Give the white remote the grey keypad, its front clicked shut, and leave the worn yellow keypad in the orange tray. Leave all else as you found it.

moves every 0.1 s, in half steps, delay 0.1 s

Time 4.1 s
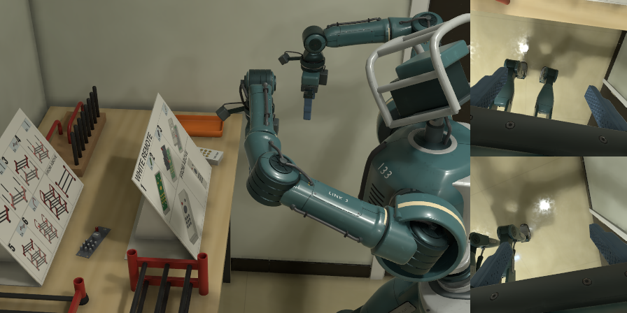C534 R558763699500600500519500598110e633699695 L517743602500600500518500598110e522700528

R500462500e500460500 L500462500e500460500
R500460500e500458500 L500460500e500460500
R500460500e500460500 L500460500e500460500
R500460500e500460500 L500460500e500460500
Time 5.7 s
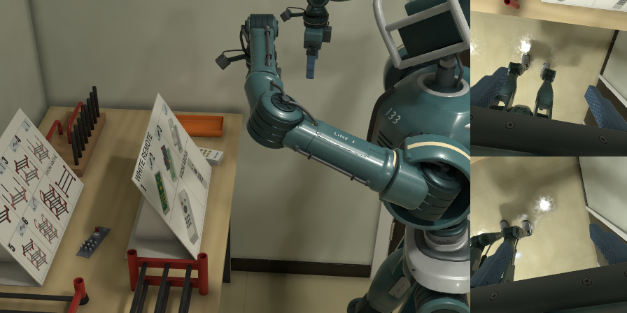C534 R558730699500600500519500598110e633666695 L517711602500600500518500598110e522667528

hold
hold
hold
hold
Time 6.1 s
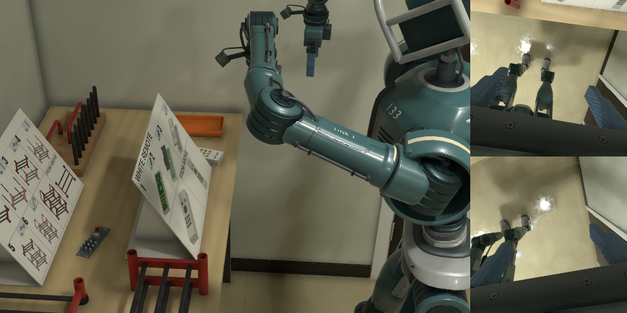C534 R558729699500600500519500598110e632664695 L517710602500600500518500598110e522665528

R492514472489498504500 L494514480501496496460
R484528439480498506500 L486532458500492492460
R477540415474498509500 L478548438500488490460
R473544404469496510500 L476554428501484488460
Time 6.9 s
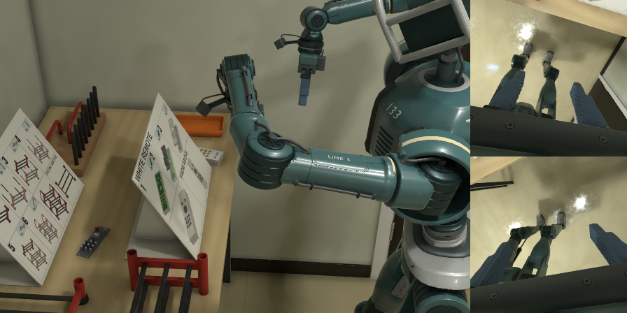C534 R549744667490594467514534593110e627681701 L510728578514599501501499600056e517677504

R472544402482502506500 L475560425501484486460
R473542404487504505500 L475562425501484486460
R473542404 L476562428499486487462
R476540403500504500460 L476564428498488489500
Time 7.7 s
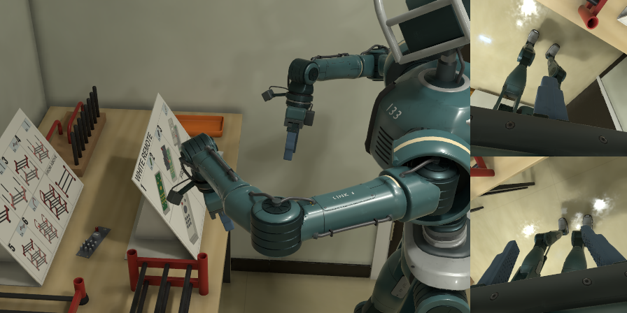C534 R539760628487593466518536592084e605725695 L501754549528596506482499598000e522692482

R481524404531496496500 L494520480
R481522404531492498500e371520415 L500508492500498500500
R481524404531488500500e377486425 L500500500
R481528404528486504500e386470423
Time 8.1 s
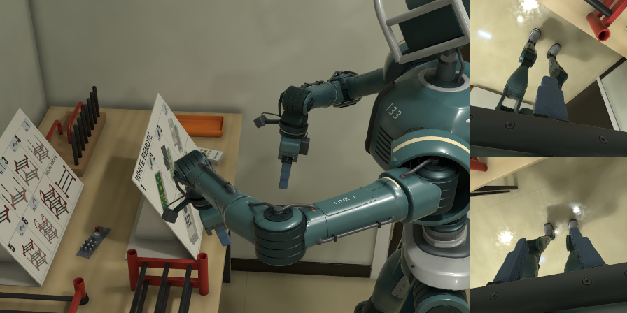C534 R535765608489599488515514598060e578736678 L499758545530595507479500598000e523694479

R483534405521482507500e406472421
R481538404516478510500e424480416
R479542404510476512500e446496417
R479546406505476515500e466510419
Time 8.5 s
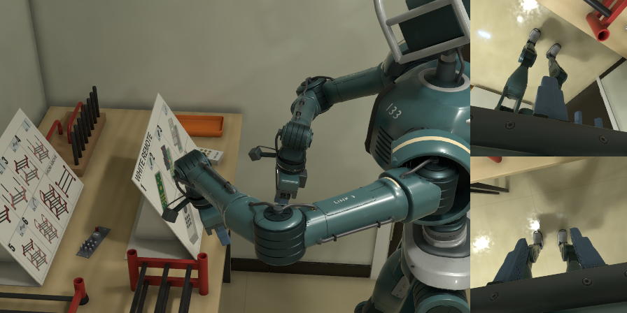C534 R530773587484599502501498600060e557731661 L499758545530595507479500598000e523694480

R477552405500476518500e479518424
R477554407498476520500e488520432
R477558407494474519500e501530437
R476560409492474521500e510534443
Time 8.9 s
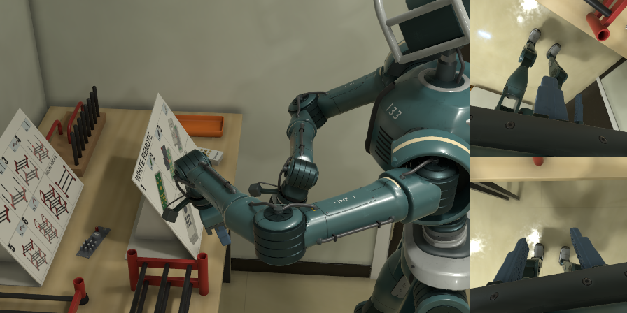C534 R525785565469595498481496598060e551735641 L499758545530595507479500598000e523694480

R476562411489474522500e513530448
R477562413487474522500e512526453
R481554426488478518500e512522462
R485542446491484514500e512518472
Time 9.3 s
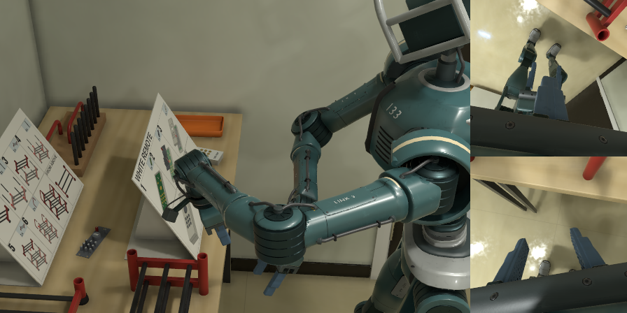C534 R520797547456589485465499594060e553740630 L499758545530595507479500598000e523694480

R492524470494490509500e509510488
hold
hold
hold
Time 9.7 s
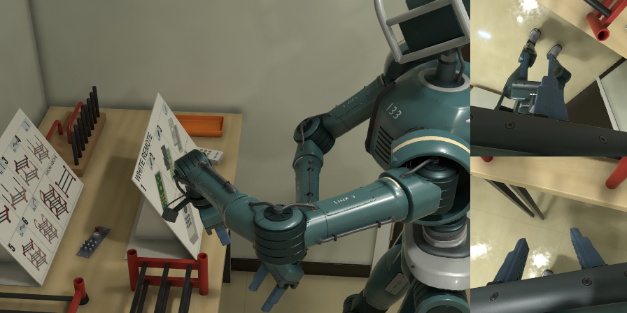C534 R519800543454586481461499592060e554742628 L499758545530595507479500598000e523694480

hold
B503498496
B509493489
B515488480
B521483472
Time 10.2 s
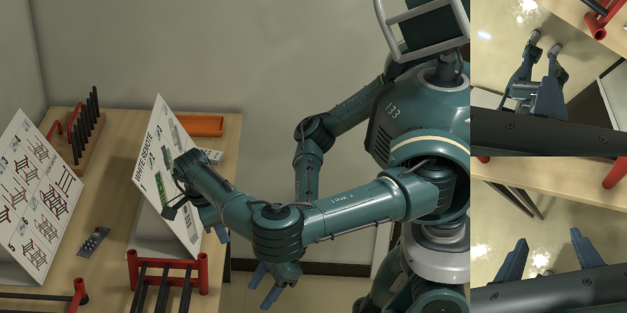C534 R517800546453586481462499592060e554742630 L498757548530595506481499598000e520694482

B527478465
B532473458
B536470452
B539467447
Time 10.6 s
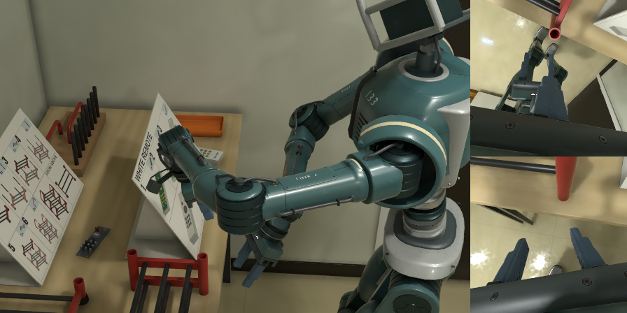C534 R507800567452587486471499596060e552742647 L488758571531595503490500600000e504694503

B542464444
B544461440
B546460438
B547459435
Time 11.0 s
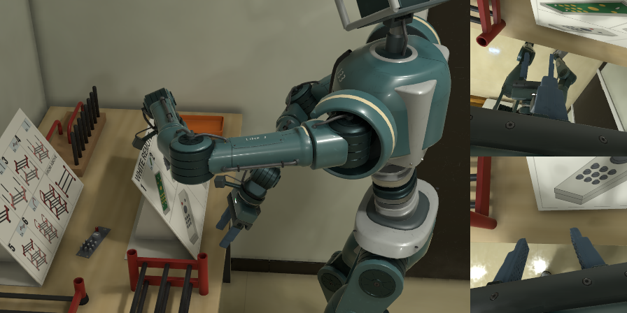C534 R493800609450587495490500599060e553742683 L475758616531595497509500600000e475694552

B547459436
B546460438
B545461440
B542464443
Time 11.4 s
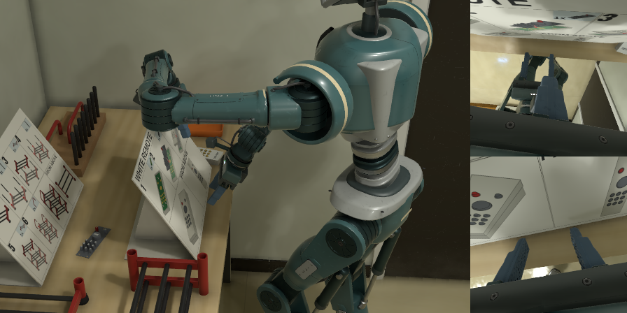C534 R488800647450587504506500600060e558742707 L471758657530595492526500597000e463694588

B539466446
B536469451
B531474458
B526479465
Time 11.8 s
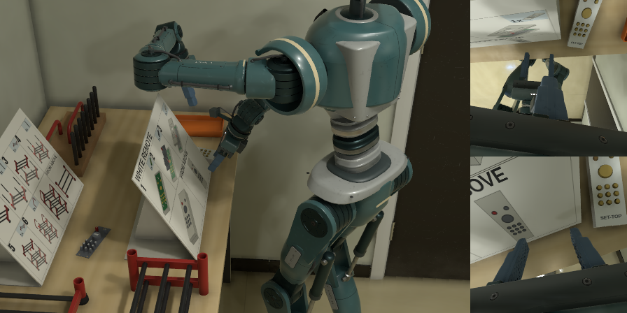C534 R489800685451587511522500598060e567742732 L474758698528595487541500591000e455694630

R500500498500500500500 B521483473
B516487480
B509493488
hold
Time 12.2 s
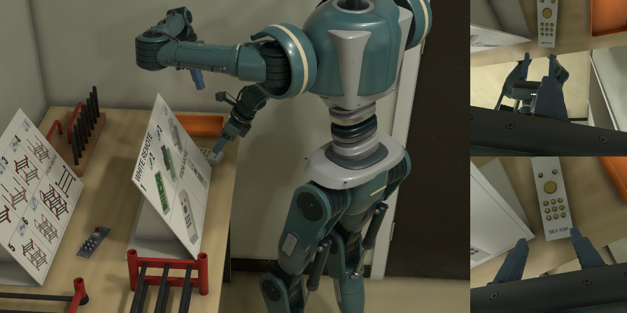C534 R492800705452587515531500595060e574742745 L479758719527595485549500587000e453694654

hold
hold
hold
hold
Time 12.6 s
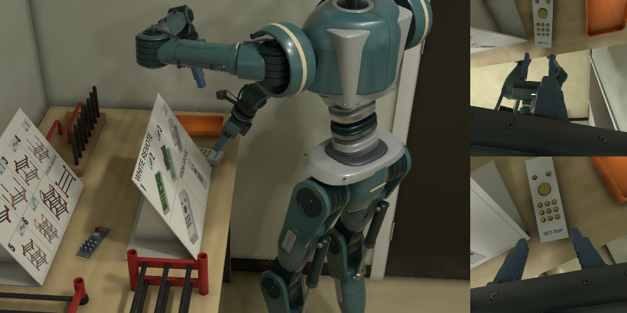C534 R492800706452587516531500595060e575742746 L479758720527595485549500587000e453694655

hold
R475518511
R452536523
R448544526
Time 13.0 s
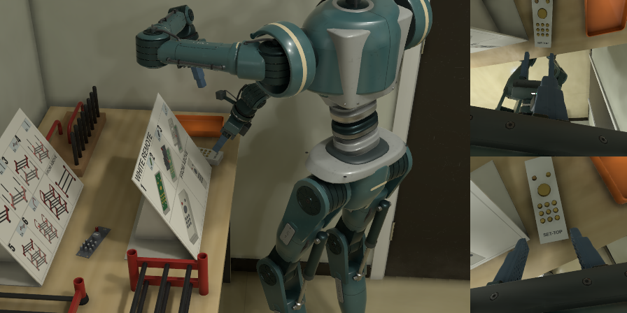C534 R489803708453587516531500595060e573742744 L479757720527595485549500587000e453694655

R455544519
R469542512
R484538507
R495526503
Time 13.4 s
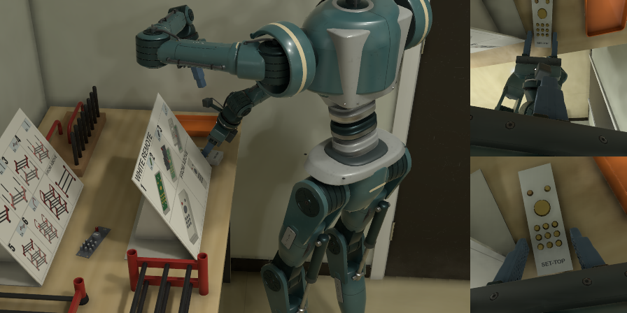C534 R481812712453587516531500595060e570743738 L479758720527595485549500587000e453694655

hold
hold
R500498500500500500460
R500500500500500500460
